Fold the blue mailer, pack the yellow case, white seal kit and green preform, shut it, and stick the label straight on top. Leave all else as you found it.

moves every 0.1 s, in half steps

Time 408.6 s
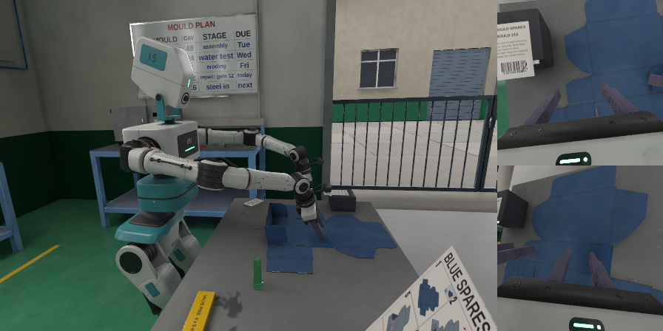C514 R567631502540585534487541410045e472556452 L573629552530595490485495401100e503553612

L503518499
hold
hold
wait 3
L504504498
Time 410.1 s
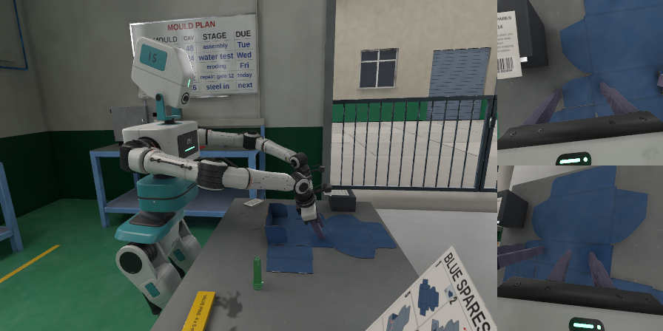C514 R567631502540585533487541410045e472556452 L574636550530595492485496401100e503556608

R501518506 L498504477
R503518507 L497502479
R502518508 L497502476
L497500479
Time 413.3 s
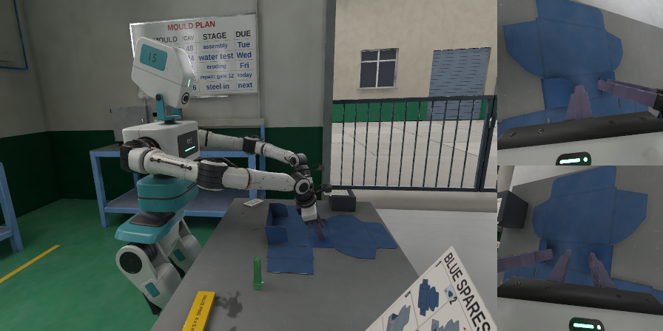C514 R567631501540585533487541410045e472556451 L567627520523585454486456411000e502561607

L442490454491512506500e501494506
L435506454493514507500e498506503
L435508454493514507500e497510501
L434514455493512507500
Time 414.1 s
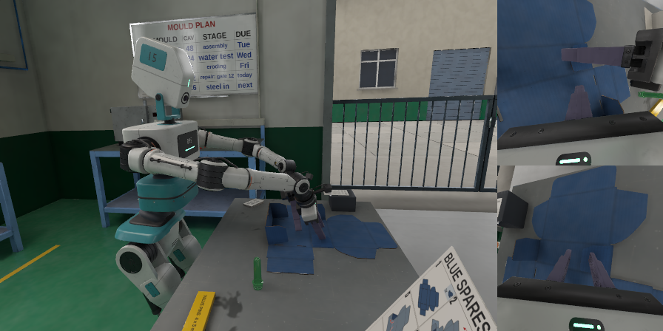C514 R567631501540585534487541410045e472556452 L545632505510582444477447418000e501565607

L501530506
L501528506
L503528507
L502528508
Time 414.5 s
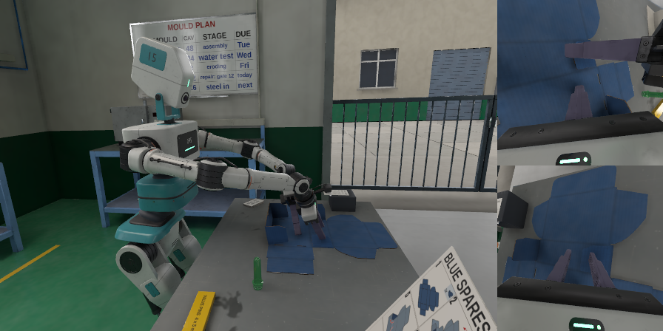C514 R567631501540585533487541410045e472556452 L545635505510581443477446419000e500568607

hold
hold
R501498498494502494500
R506478492488504489500
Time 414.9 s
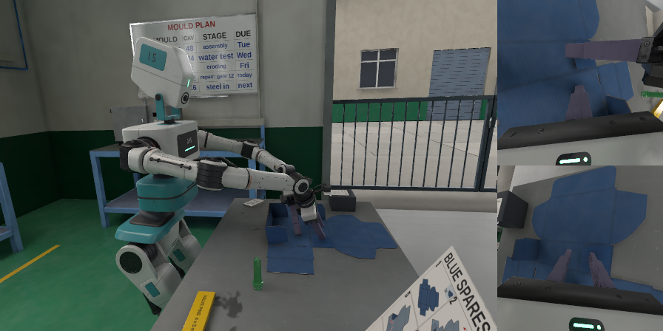C514 R567631501542585531488540409045e472555451 L545635505510581442477445420000e500568608

R509468480481504492500 L502526508504500501500
R510472468477502499500
R508488460472500503500
R508502452469500506500
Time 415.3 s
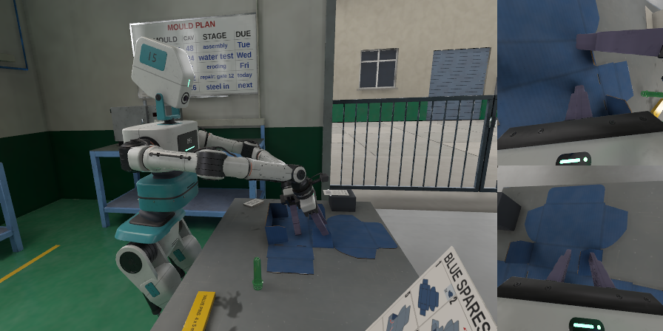C514 R568625495545588516487524404045e473548452 L545635505510581442477445420000e500568608

R507518447464500507500
R507526447462500506492e515488542
R503520456476500503500
R500508468
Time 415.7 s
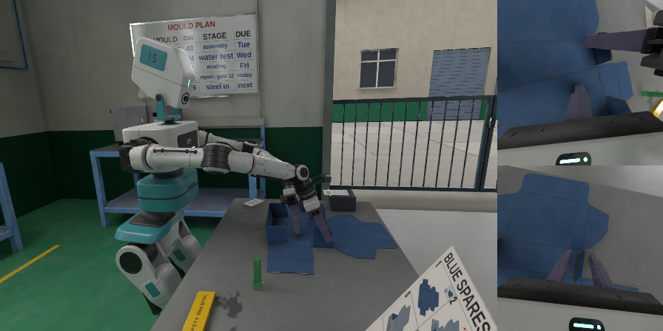C514 R569629485542591495487500401045e476546458 L545635505510581442477445420000e500568608

R501502481
hold
R502504501500500500492
hold
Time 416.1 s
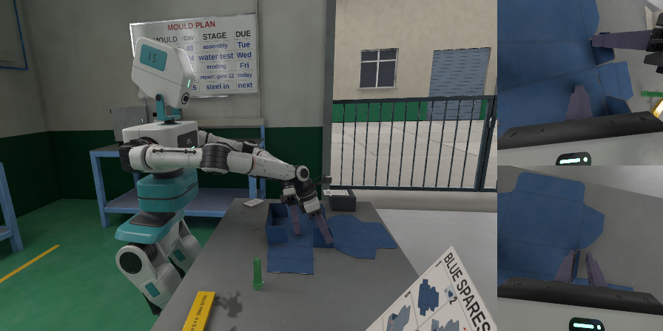C514 R569629482542591494487500401029e475546457 L545635505510581442477445420000e500568608

R501502498500500500492
hold
R502502501500500500492
R502504501
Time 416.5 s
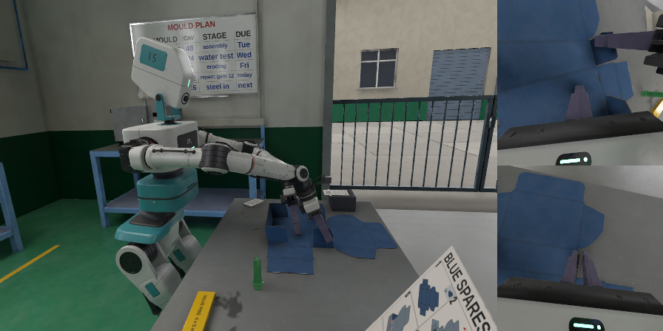C514 R569629482542590494487500401013e475545457 L545635505510581442477445420000e500568608

R503504499500500500495
hold
R503502499501500503497
hold
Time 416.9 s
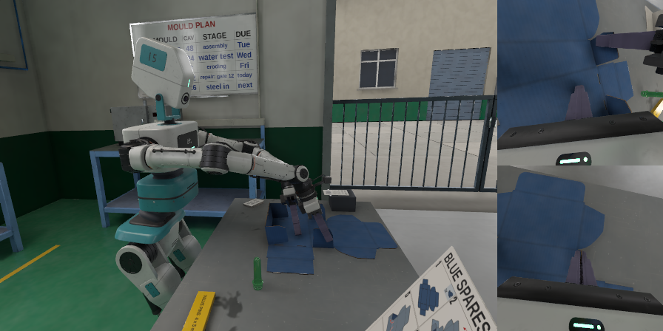C514 R569629482542591494487500401003e475546457 L545635505510581442477445420000e500568608

R501502498500500500500
R500502500
R496496499500500500497
R490492501
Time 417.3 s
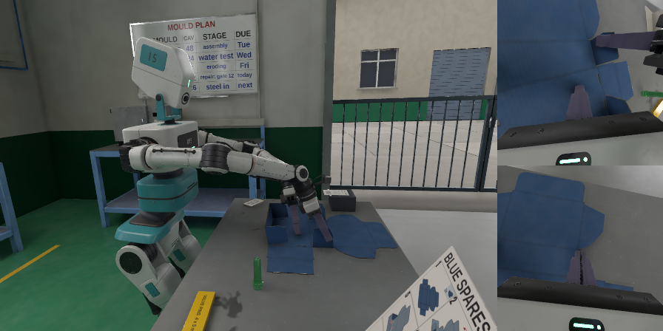C514 R569629482543590494486500401002e475545456 L545635505509581442477445420000e500568608

R482484502
R473478504
R468474508500498500500
R463476509499496494500
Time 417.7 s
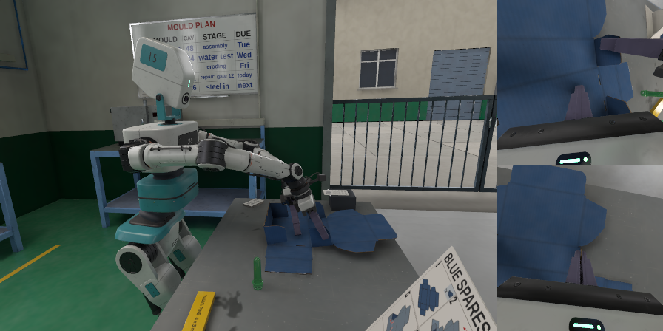C514 R565626482546589493484500401003e473541452 L545635505509581442477445420000e500568608

R460478509498496489500
R456482511497496486500
R455488513497494483500
R454494515497494486500
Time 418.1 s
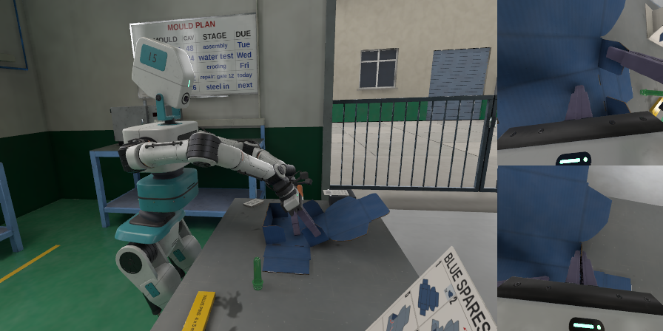C514 R558623483559580490484500401003e468536444 L544635505508581442477445420000e500568608

R454502515498494492500
R453508516501494496500
R453516516501492503500
R454526518501492513500
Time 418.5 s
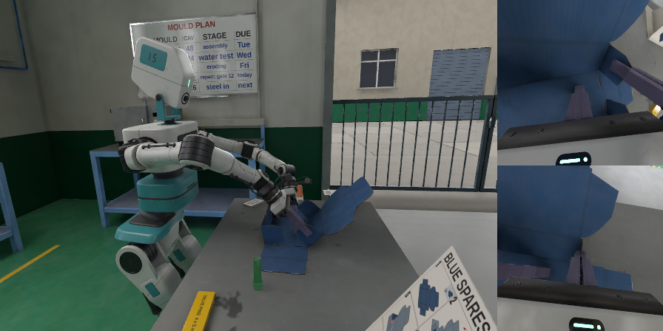C514 R550623483566574490484501401003e464537439 L544635505508581442477445420000e500568608

R454540518502494526500
R453552516502494533500
R457558514503494536500
R462560513504492537500
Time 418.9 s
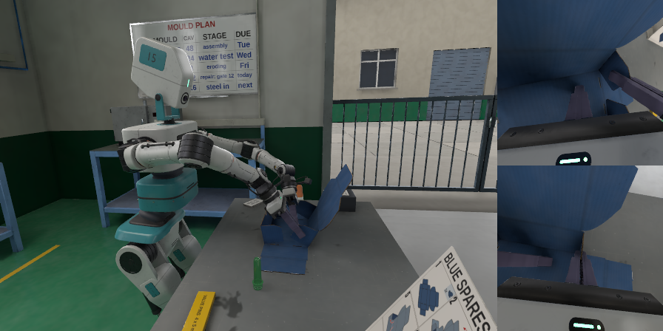C514 R545626485558581491484501401002e464536439 L544635505509581442477445420000e500568607

R472554510503494531500
hold
hold
L510526509
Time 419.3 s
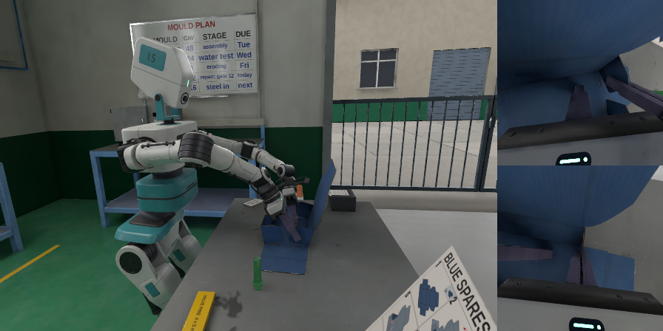C514 R542629485550586493484501401003e465536440 L544635505509581442477445420000e500568608

R496530507
R496532507501496510500
R491540506502500518500
R486548507504504527500 L510520514
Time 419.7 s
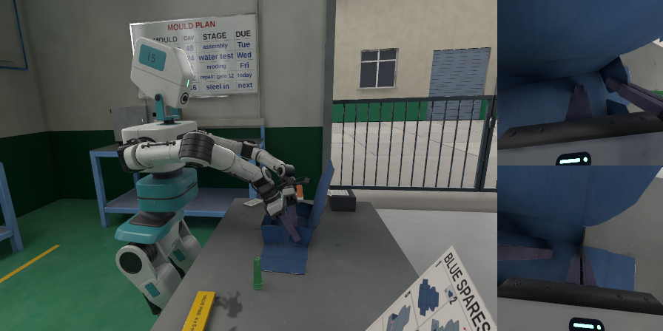C514 R541629485547588492483500401003e466536441 L544635505509581442477445420000e500568607

R481554507504506529500 L507488536
R482554505504504527500 L502450562
R486546503504502519500 L496420567
R492536502504500512500 L494412563
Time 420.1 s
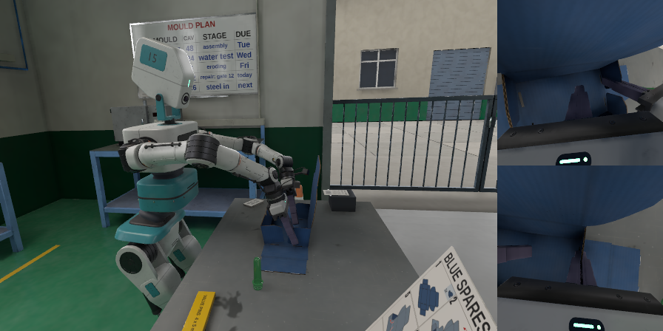C514 R539633486536593492479500402002e468537444 L544625516510582443477446419000e500562619

L497426575508500503500
L503444592513496506500
L510472603519494508500
L516496612526492508500e488464540
